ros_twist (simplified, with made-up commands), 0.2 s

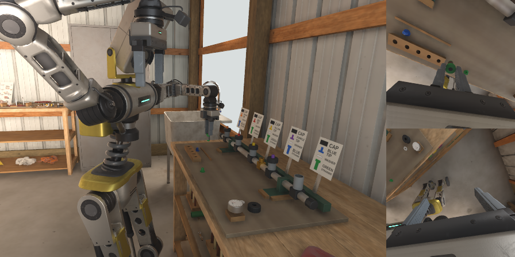R 256 -312 467, 0 0 -100, 0 -100 0, 110. L 306 360 176, 0 -1 -100, 62 -78 0, 24. Base. Camera 482 -897 499, -19 95 -23, 98 21 2

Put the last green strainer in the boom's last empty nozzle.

right_twist: {linear: {x: 0.000, y: 0.000, z: 0.000}, angular: {x: 0.00, y: 0.00, z: 0.00}}
right_gripper: {position: 0.110}
left_twist: {linear: {x: 0.209, y: -0.020, z: 0.089}, angular: {x: 0.01, y: 0.00, z: 0.41}}
left_gripper: {position: 0.020}
cmd_vel: {linear: {x: 0.000, y: 0.000}, angular: {z: 0.00}}
